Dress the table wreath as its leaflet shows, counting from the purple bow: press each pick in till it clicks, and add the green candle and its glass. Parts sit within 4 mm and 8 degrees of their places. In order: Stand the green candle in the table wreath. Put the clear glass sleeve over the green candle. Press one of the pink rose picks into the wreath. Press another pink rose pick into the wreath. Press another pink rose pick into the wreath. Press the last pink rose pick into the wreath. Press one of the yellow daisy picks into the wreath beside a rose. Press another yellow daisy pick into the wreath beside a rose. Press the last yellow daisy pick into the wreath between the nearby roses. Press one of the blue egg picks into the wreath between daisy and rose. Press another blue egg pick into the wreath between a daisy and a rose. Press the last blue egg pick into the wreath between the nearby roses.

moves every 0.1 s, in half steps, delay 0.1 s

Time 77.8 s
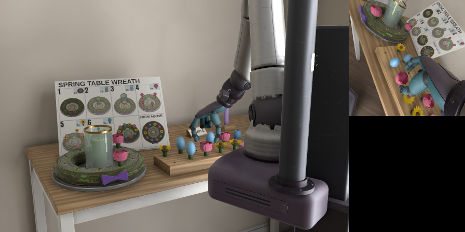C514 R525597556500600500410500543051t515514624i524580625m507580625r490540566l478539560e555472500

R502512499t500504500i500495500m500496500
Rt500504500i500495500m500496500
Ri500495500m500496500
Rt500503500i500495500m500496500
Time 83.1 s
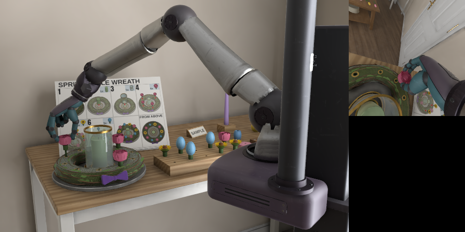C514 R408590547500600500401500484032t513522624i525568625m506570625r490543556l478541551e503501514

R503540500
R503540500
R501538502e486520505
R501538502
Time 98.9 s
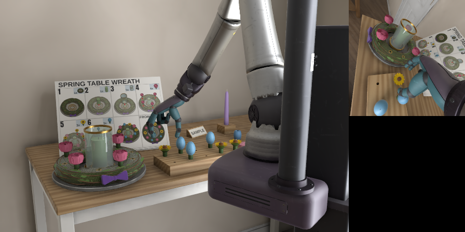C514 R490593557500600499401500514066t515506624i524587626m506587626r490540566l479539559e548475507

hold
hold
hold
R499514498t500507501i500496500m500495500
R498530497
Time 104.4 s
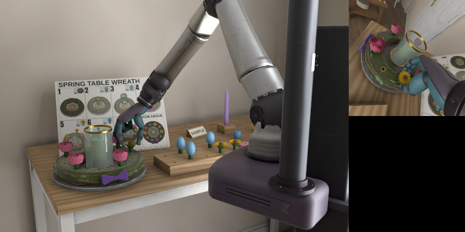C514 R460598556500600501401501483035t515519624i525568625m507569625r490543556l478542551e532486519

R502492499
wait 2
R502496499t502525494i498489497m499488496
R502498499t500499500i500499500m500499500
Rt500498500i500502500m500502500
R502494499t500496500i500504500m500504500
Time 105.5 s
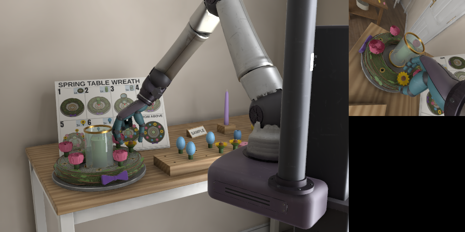C514 R460594556500600500401500483055t515510624i526579626m507580626r490542557l478540552e533484517

R606460509500520500500i499502500l500500502
R627476511500524500500m499500500r500500502l500500502
R637490511500526500500r500500502
R640496511500526500500r500500502e549474459
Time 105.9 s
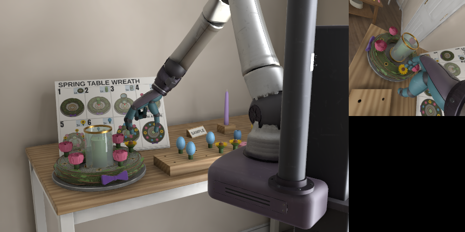C514 R475587557500600501400500493067t515506624i524587625m507587626r490541562l478539556e542477510

R640498511500526500500r500500502l501500502
R640500511497526500500t500501500r500500502
R640500511499526498500r500500502
R640502511500526500500l500500501
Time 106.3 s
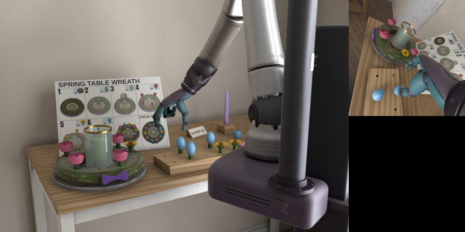C514 R499586560500600501400500509066t515506624i524587625m506587626r490541564l479539558e551473503

R639504510500526500500
R637510511500526500500
R630518511499526498500
R617528511499522498500
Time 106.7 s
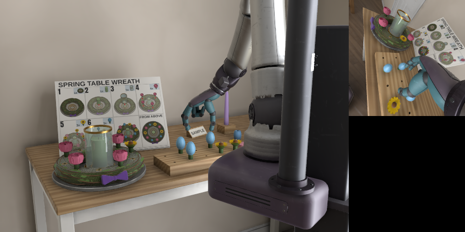C514 R523587562499600500403499524066t515507624i524587625m506587626r490541566l479539559e557471499

R582536507500516500500
R547540503500508500500
R516530501
hold
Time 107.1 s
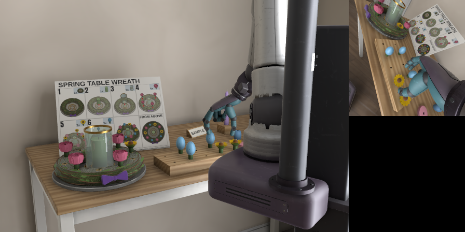C514 R539593563499600500406499535066t515507624i524587625m506587626r490541566l478539559e561473503

hold
R500500497
hold
R500502497t500506500i500495500m500495500
R500514500
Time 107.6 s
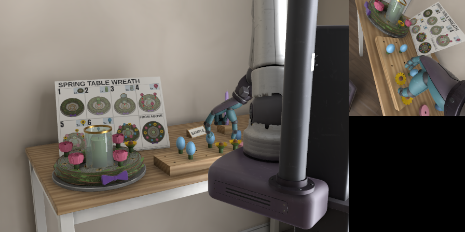C514 R539595563500600500406500535066t515507624i524587625m506587626r490541566l478539559e561473504

R499530498i500495500m500495500
R499538498t500504500i500495500m500495500
R499538498t500504500i500495500m500495500
R500526500t500504500i500495500m500495500
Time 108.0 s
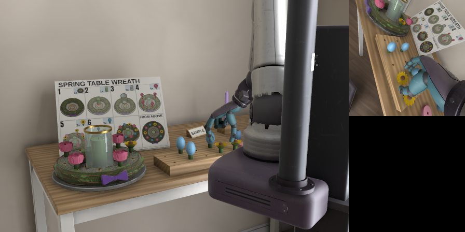C514 R539599563500600500406500535054t515512624i524581625m506582626r490541566l478539559e562475508

Rt500504500i500495500m500495500
Rt500504500i500495500m500495500
Rt500504500i500495500m500495500
Rt500504500i500495500m500495500
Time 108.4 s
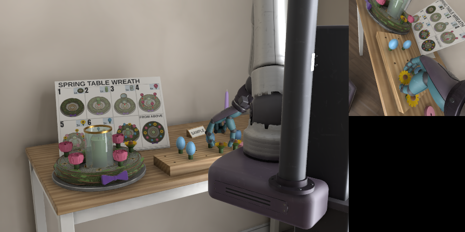C514 R539602563500600500406500534043t515517624i524575626m506575626r490541566l478539559e562476511

Rt500499500i500494500m500499500
Rt501504499i499498499m500498499
Rt501513498i499495499m500494498r500500498l500501498
Rt502522496i499493498m500491497r500500497l501500497
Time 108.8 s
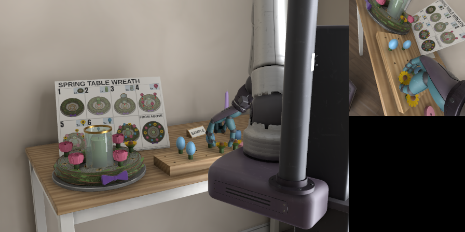C514 R539602564500600500406500535040t515517624i524571626m506573626r490541566l478539559e562476511

R500496497t502522495i499490498m500490497l501501497
R500484497t501522495i499489497m500488496r500500497l501501497
R500470497r500500497
R502458499l500500498
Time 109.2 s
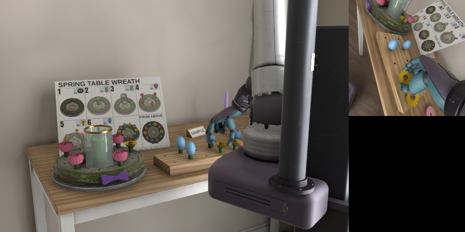C514 R539601563500600500406500535037t515520624i524572625m506572625r490541562l479540556e562476510

R502452499r500500497l500500498
R499434498
R492416499t502522495r500501497l500501498
R476400501
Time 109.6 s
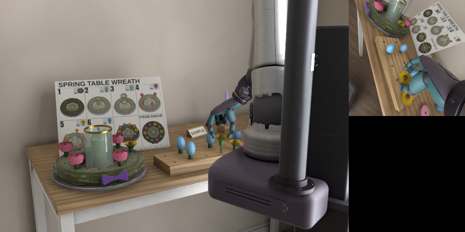C514 R539593563500600500406500535037t515520624i524571625m506572625r490541559l479540553e561473503

R457396502500496500500
R426408504500488500500r500501498l500501499
R402430505500478500500
R384458508500472500500
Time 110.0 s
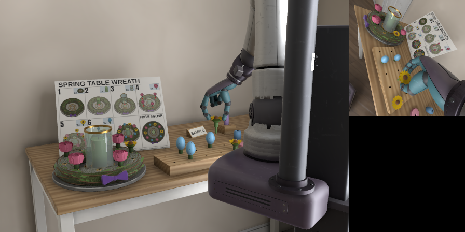C514 R532576564500600500405500532037t515520624i524571625m506572625r490542557l478541552e558469491

R376480510500470500500
R372494508500470500500
R372498508500470500500
R372500508500470500500
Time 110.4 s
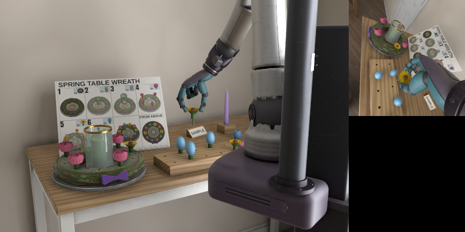C514 R512571565500600500401500516037t515520624i524571625m506572625r490542556l478542551e555470494

R372500508501468502500
R372500508500468503500
R372498508500470503500
R372498508500470500500
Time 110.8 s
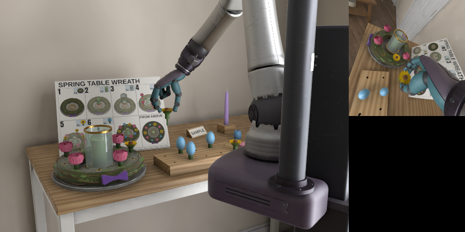C514 R489571567500600500400500497037t515520624i524571625m506572625r490542556l478542551e549473504

R373498506500470500500
R373498506501470502500
R372498508501470502500
R372500508501470502500
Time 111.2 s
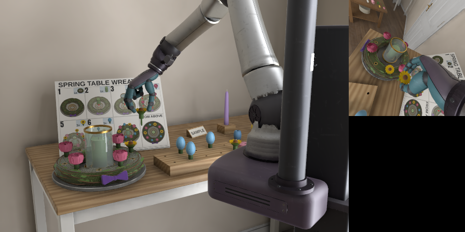C514 R467571568501600500402500479037t515520624i524571625m506572625r490542556l478542551e539480514

R372506508501468502500
R376520507501470502500e410582549
R386538507501472502500
R411562504500480500500
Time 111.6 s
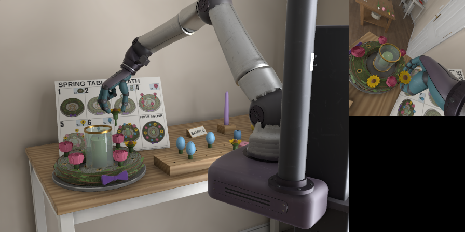C514 R444572570500600500408500461037t515520624i524571625m506572625r490542556l478542551e526492523

R438578503
R468576501
R487558499
R500532500
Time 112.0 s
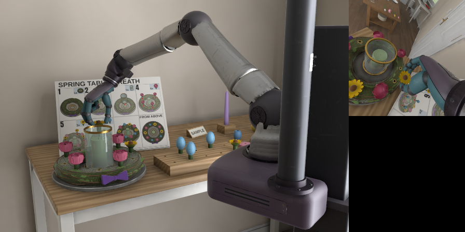C514 R431584571501600500412500453037t515520624i524571625m506572625r490542556l478542551e515505529

hold
R503504500
hold
hold
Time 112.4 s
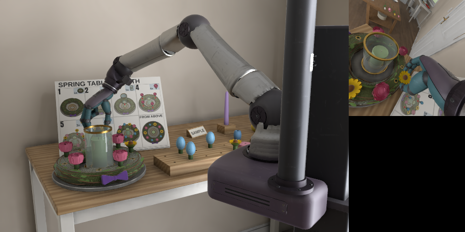C514 R431589571500600500412500453037t515520624i524571625m506572625r490542556l478542551e514507530

R502500499t503527493i498487498m499486496r499501500
R503504500t505540485i497480495m499480493
R503514500t506544481i497477493m499478491
R504524499t506546480i497476492m500476490
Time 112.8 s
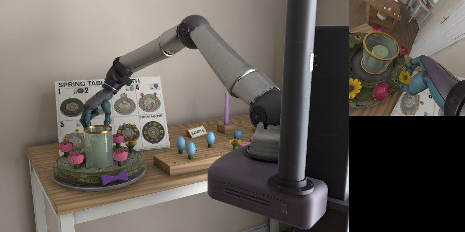C514 R431589571500600500412500453036t515520624i524571626m505571625r490543556l478542551e514507530

R504532499
R502536499
R502538499
R502540499
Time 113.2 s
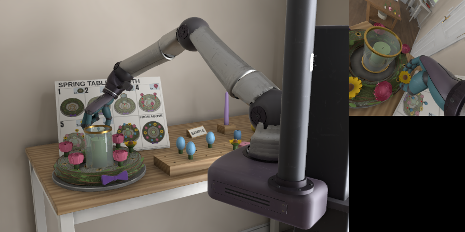C514 R431594571500600500412500453036t516521624i524571626m506572625r490543556l478542551e514509532

R502540499
R502540499
R502542499
hold
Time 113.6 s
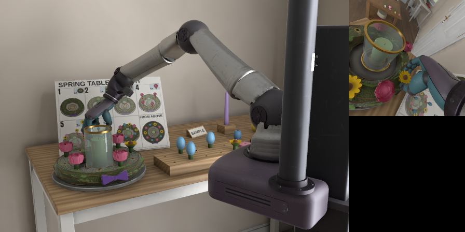C514 R431598571499600500412500453036t516520624i524570625m507571625r490543556l478542551e513511533

hold
R503518500
R503502500
R503494500
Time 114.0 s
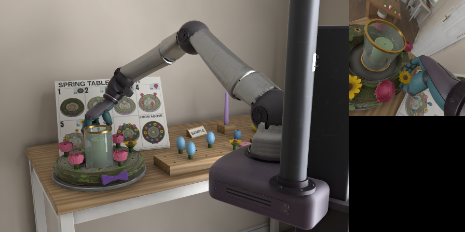C514 R431598571500600500412500453036t516520624i524570625m507570625r490543556l478542551e513511533

R503490500
hold
hold
hold
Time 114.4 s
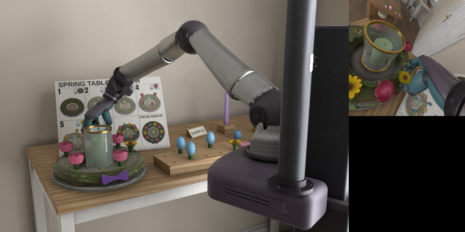C514 R431598571501600500412500453036t516520624i524570625m507571625r490543556l478542551e513510532

R502494499t502525494i499488497m499488496
R502496499t500499500i500499500m500499500
Rt500498500i500502500m500502500
R503494500t500496500i499504500m500504500
R503476500t500491500i499510500m500510500r500499502l500499501
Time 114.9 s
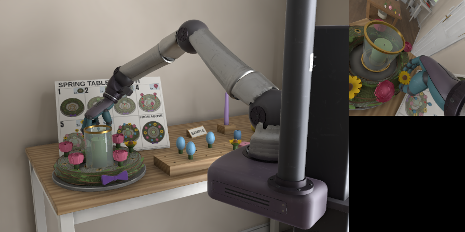C514 R431597571500600500412500453041t516517624i524572626m506573626r490543556l478542551e513510532

R507456500t499485499i499517499m500517499r500500504l501497503
R529436499500506500500t499490500i500512500m500512500r500499504l500499503
R558428497500514500500t499496500m500506500r501497504l501499506
R593438498500524500500r501498504
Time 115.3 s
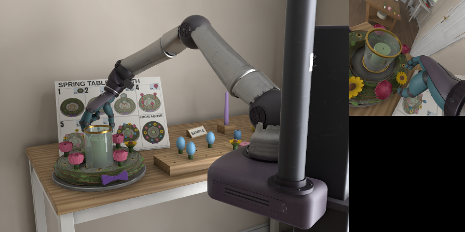C514 R433590571500600500411500455068t515505624i523587625m506588625r490542560l478540554e515507531

R620458498500532500500t500502500m500499500r500498504l501499504e578410458
R635478498500536500500r500500502l500500502e581416455
R640490499500536500500r500500502l500500501e580426454
R638494498500536500500
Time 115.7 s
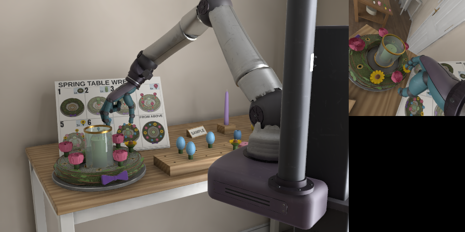C514 R453583571500600500404500472066t515506624i524587626m506587625r490540564l478539559e528491524

R639498500500536500500r500500502
R638498498500536500500
R640500499499536498500
R639500497499536498500
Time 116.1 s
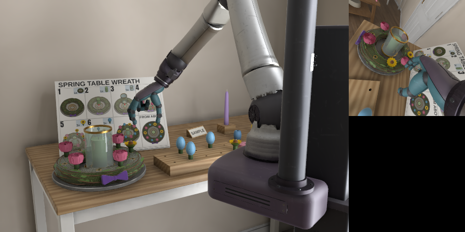C514 R476582571499600501400499493066t515506624i524587626m506587625r490540566l478539559e542481516

R639500497499536498500
R638500498500536500500
R638500498500536500500
R638500498500536500500
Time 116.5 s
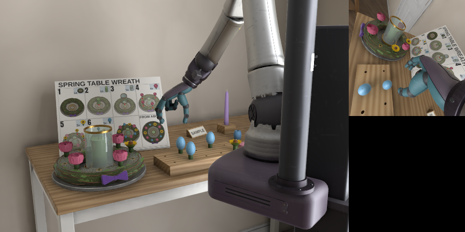C514 R500583571500600500401500515066t515507624i524587626m506587625r490540566l478539559e551475508

R638500498500536500500
R638500498500536500500
R639504500499536498500
R638510498499536498500
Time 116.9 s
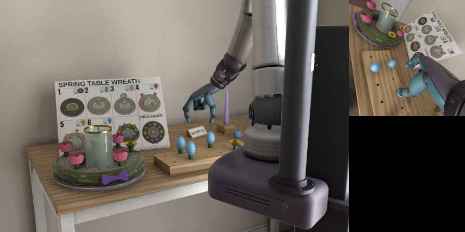C514 R524583571499600501407499536066t515507624i524587626m506587625r490540566l478539559e558472500

R636518499499536498500
R623534499500534500500
R606548499500528500500
R569556499
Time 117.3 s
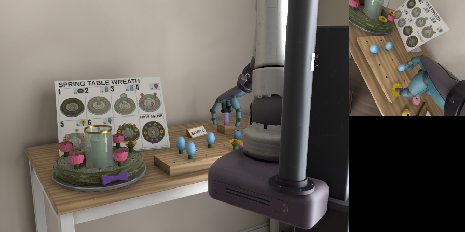C514 R546587571499600500416499555066t515507624i524587626m506587625r490540566l478539559e562471498

R536550498
R510534497
hold
hold
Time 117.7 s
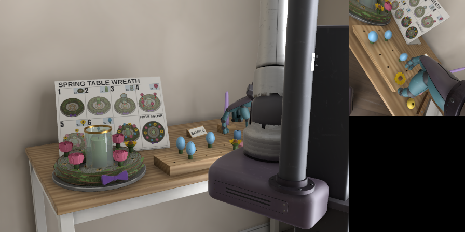C514 R553595571499600500419500559066t515507624i524587626m506587625r490540566l478539559e566474504

R499498498500502500500
hold
R500498500
R500502500t500506500i500495500m500495500
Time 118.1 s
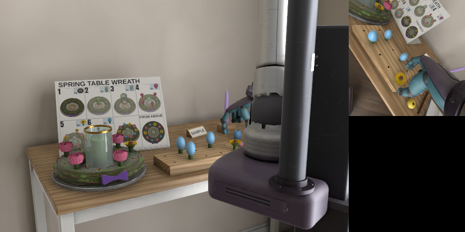C514 R553595571499600500420500560066t515507624i524587626m506587625r490540566l478539559e566474504

R500516500
R497530500m500495500
R497538500t500505500i500495500m500495500
R497538500t500504500i500495500m500495500
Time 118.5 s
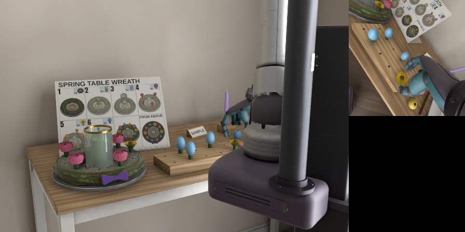C514 R553598571499600500420500560055t515512624i524582626m506582625r490540566l478539559e566475506

R500526500t500504500i500495500m500495500
Rt500504500i500495500m500495500
Rt500504500i500495500m500495500
Rt500504500i500495500m500495500
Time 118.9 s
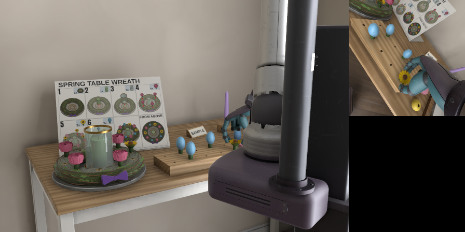C514 R553602571499600500420500560044t515517624i524576626m506576625r490540566l478539559e568477511

Rt500504500i500495500m500495500
Rt500499500i500497500m500495500
Rt501507499i500497499m500497499r500501499
Rt501516497i499494498m500494497r500500497l500500498
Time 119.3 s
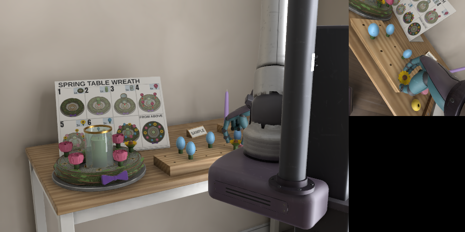C514 R553602571499600500420500560040t515517624i524572626m506571626r490540566l478539559e568477511

Rt502524495i499491498m500492497l501500497
R499496498r500500497
R499484498i499489498m500490497r500500497l501501498
R499468498t501521495i499488498r500500497l501500498
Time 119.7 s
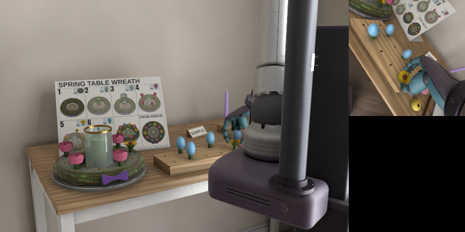C514 R552602571499600500420500560037t515520624i524573625m506572625r490540563l479539557e568477511

R500454497r500500497l500500498
R500444497
R500424497m499489497r500500497l500500498
R496402498
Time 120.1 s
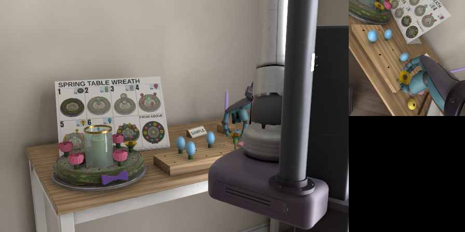C514 R552594571500600500420500560037t515520624i524572626m507572625r491540560l479540554e566474505

R487382492r499501498l500501498
R475372486
R458376476500496500500
R439388468500492500500r500501499l500501499
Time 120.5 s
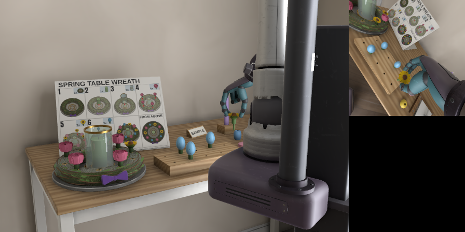C514 R550574570500600500420499559037t515520624i524572626m506571625r490540557l479541552e561469491

R414418457500484500500
R396446450500478500500
R381474443500472500500r500502499
R377490441500470500500
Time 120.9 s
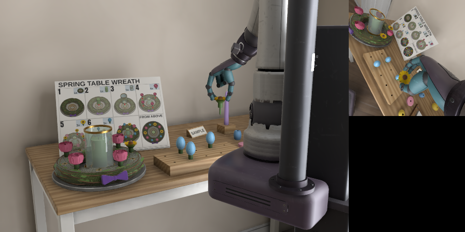C514 R535561562500600501414500552037t515520624i524572626m506571625r490541557l478542551e558467475

R376498440498470501500
R375500441498470501500
R374500444500470500500
R373500445500470500500
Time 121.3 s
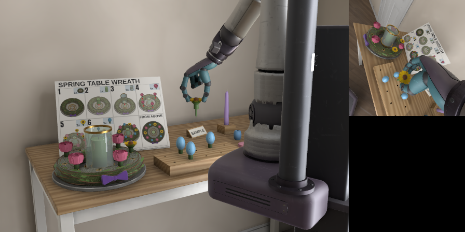C514 R513560552500600500406500535037t515520624i524572626m506571625r490543556l478542551e558467470

R373500449500470500500
R371500453498470501500
R369498457500472503500
R369500460500472503500
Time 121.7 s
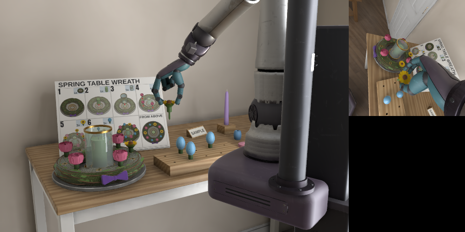C514 R491560544501600500402501518037t515520624i524572626m506571625r490543556l478542551e557467474

R367500464501470502500
R366500467501470502500
R365498472500470500500
R365498475500472500500
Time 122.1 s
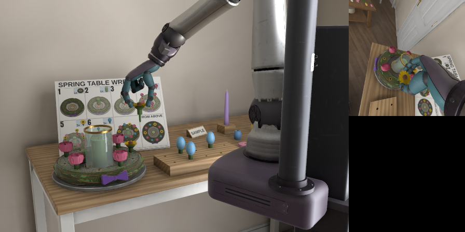C514 R468560537500600500400500501037t515520624i524572626m506571625r490543556l478542551e553468485

R365498478498470501500
R364498481500470503500
R365498482500470503500
R367500484501472502500
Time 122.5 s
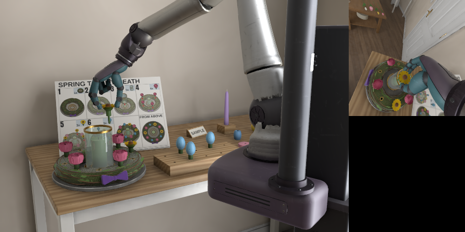C514 R444560534501600500402500483037t515520624i524572626m506571625r490543556l478542551e541473498

R369514484501472502500
R375532485501472502500
R392564488501480502500
R416590490501488502500
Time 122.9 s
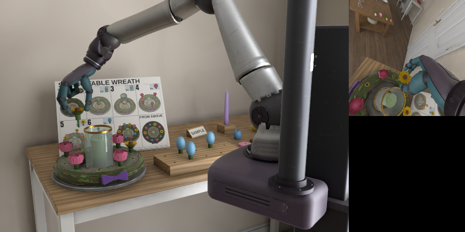C514 R421563531501600500406501466037t515520624i524572626m506571625r490543556l478542551e525482509

R445610493
R469614495
R487596499
R497570500
